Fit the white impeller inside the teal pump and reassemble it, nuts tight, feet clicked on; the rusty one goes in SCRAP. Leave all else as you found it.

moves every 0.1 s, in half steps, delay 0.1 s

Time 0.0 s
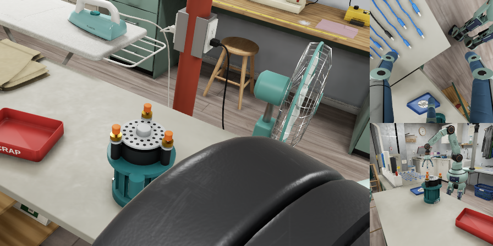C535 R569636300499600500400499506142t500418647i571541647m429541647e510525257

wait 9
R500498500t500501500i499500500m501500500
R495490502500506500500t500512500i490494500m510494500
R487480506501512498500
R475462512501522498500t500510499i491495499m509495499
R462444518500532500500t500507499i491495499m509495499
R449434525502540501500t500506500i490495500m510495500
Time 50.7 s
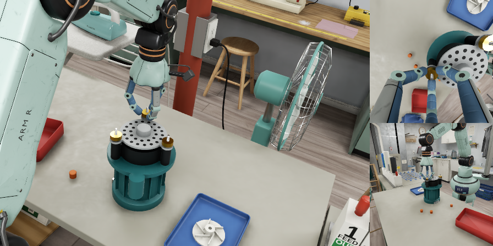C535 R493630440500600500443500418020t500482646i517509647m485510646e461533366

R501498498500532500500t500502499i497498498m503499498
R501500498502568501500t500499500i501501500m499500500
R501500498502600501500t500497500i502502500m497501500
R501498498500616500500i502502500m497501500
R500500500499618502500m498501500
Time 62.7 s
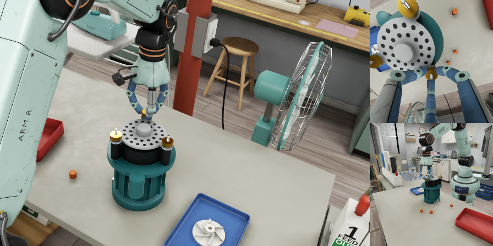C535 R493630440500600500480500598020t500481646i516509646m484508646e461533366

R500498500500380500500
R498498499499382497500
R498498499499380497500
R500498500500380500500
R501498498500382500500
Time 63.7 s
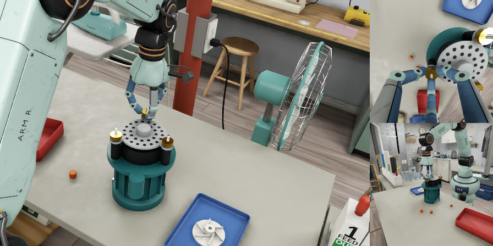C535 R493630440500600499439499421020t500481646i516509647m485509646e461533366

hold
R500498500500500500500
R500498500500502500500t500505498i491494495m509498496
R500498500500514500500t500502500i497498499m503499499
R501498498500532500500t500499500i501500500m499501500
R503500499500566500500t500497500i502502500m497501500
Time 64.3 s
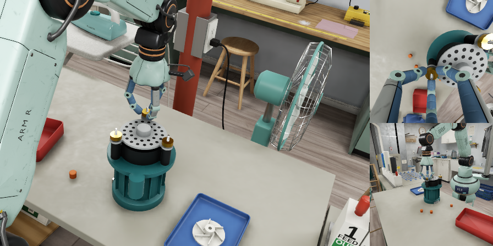C535 R493630440500600500441500419021t500481646i517509647m485509646e460533366

R502500501502600501500
R500500500502614501500
R498500499499618502500t500501500
R500500500499620502500
R500500500500620500500t500500499i501501500m499501500
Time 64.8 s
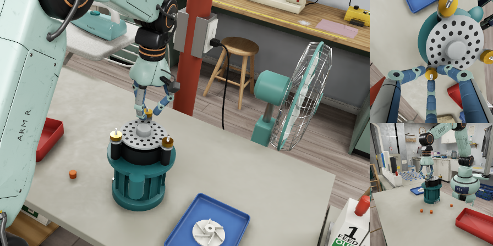C535 R493629440500600500400500495027t500478646i519511647m482510646e460533366

R500500500500618500500t500499500
R500500500502620501500
R500500500501620503500t500499501m499501500
R500500500499618502500t500499501
R500500500499618502500
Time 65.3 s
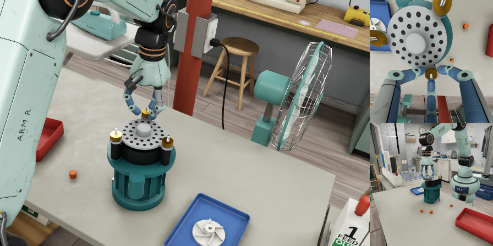C535 R493629440500600500442500582029t500478646i520512647m481511646e460533366

R500500500500618500500
R500500500500620500500
R500500500502618501500
R500500500502620501500
R500500500502618501500
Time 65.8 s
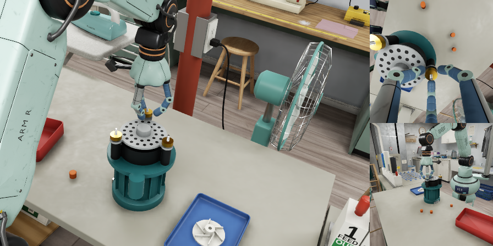C535 R493629440500600500557500582030t500477647i520512647m480512646e460533366

R500500500499618502500
R500500500499618502500
R500500500500618500500
R500500500502620501500
R500500500502618501500
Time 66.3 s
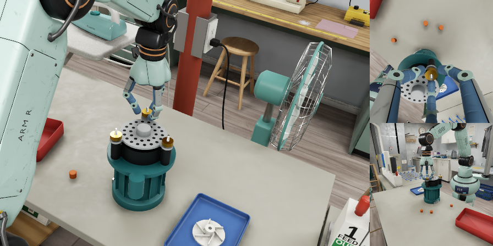C535 R493629440500600500599500486030t500477647i520512647m480512646e461533366

R500500500500618500500
R500500500500620500500
R500500500500620500500
R500500500502618501500
R500500500502610501500
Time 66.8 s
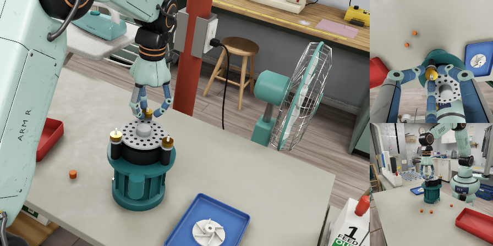C535 R493629440500600500532500405030t500477647i520512647m480512646e460533366

R500500500499570502500
hold
R500500500500504500500
hold
Rt500506500i495497500m504498501
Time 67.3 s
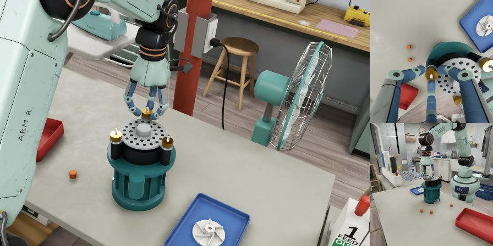C535 R493630440500600500479500402030t500477647i520512647m480512646e461533366

R500500500500498500500
R500500500500494500500t500506500i495497500m504497500
R500500500500490500500t500500499i499500499m505497499
R498502499500480500500t500504498i495497497m505497497
R498502499500444500500t500508496i490494495m509495495
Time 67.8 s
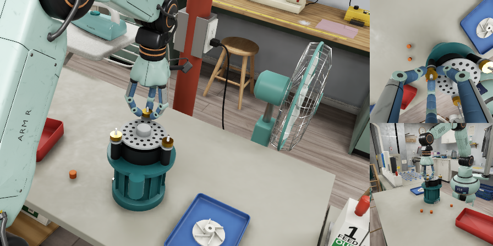C535 R493629440500600500482500402023t500481648i517510648m483510647e461533366

R500500500500404500500t500509496i490493495m509496495
R500500500501384498500i490493495m509496496
R500498500501380498500t500510496i489492494m511495495
R500498500498380499500t500510496i488492494m513494494
R500500500498380499500t500511496m513493494
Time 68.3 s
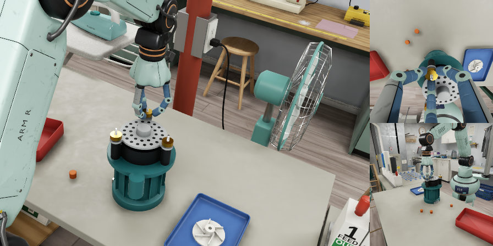C535 R493630440500600500561500421021t500482646i516509647m484509646e460533366

R500498500500382500500
R500498500500380500500
R500500500501380498500i488491493
R500500500501382498500
R500498500500380500500
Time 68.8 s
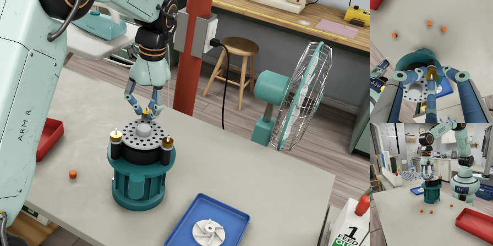C535 R493630440500600500600500510020t500482647i516509647m484509647e460533366

R502500501498380499500
R502500501499380497500
R500498500501380498500
R500498500500380500500
R500500500500380500500
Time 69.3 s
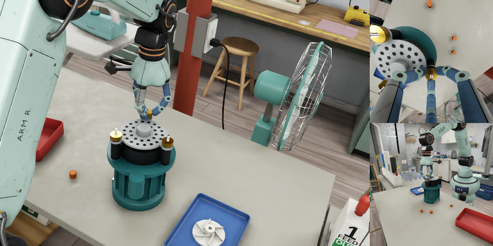C535 R493629440500600500535500594020t500482647i516509646m484509647e460533366

R499500502500380500500
R499498502499382497500
R499500502499382497500
R499500502500380500500
R500498500500378500500t500511495i488493494m513494493
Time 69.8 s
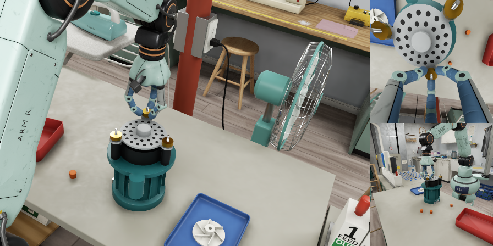C535 R493629439500600500431500573020t500482647i516509646m484509647e460533366

R500498500500380500500
R500498500501382498500
R500498500501382498500
R498498499498380499500
R500498500498388499500
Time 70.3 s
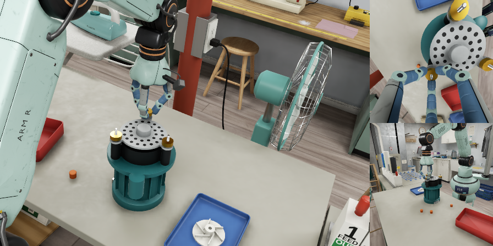C535 R493629440500600500409500459020t500482647i517508647m485510646e460532366

R500498500500430500500
hold
R500498500500496500500t500509496i489495495m510493495
Rt500508496i490496496m508494496
hold
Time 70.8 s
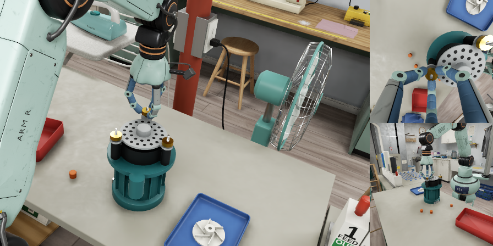C535 R493629440500600500443500418020t500482647i516509647m484510646e460533366

Ri491495496m509495496
R500488500
R500476500
R498464499500502500500
R494460504500508500500
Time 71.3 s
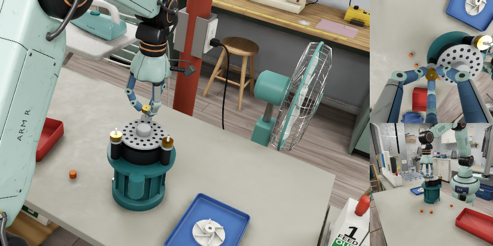C535 R493626440500600500443500418021t500482646i516509647m484510647e460532365

R476470527500524500500i490494495m510494495
R456484554500542500500t500509496i489494494m511493494
R440498574500554500500t500510496i488493494m513493494
R433508583502558501500m513492493
R432526580502564501500i488493494
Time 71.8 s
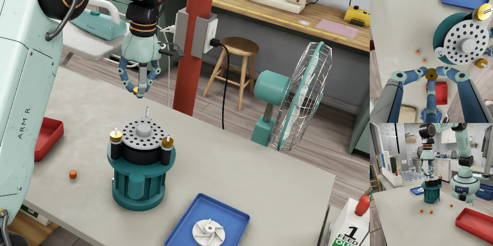C535 R485620450500600500422500437020t500483646i516509647m484509647e458535370

R439546572501566503500
R452570558501566503500m513493493
R463590546502564501500
R470600536502562501500
R474602531502560501500
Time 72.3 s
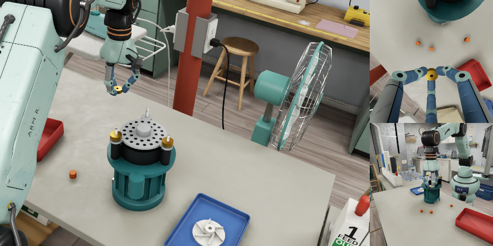C535 R470635468500600500400500492020t500483647i516509647m484509647e455548385

R477604530500558500500
R478606526500558500500
R485606518502558501500
R492604510502556501500
R496588505502546501500
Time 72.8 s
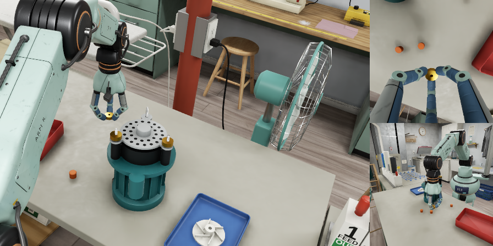C535 R464663475500600499411501546020t500483647i516509647m484509646e453564397

R499568502502536501500
R500542500502520501500
R501524498t500509496i489494495m511494495
Rt500508497i491495496m509495496
R500502500
